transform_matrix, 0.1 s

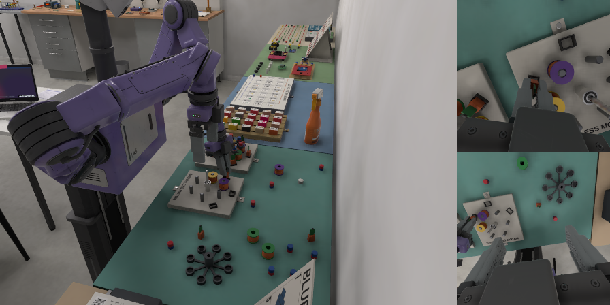R 390 -130 309, 0 0 -100, 0 -100 0, 94. L 364 126 55, 24 -14 -96, -50 -86 0, 11. Base. Camera 638 -798 732, -23 82 -53, 96 27 -1
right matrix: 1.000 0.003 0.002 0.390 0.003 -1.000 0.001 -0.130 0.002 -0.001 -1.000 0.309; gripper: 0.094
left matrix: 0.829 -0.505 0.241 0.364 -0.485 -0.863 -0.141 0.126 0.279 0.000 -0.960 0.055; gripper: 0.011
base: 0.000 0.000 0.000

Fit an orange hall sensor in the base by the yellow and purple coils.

left matrix: 0.829 -0.505 0.241 0.364 -0.485 -0.863 -0.140 0.126 0.279 -0.001 -0.960 0.048; gripper: 0.000
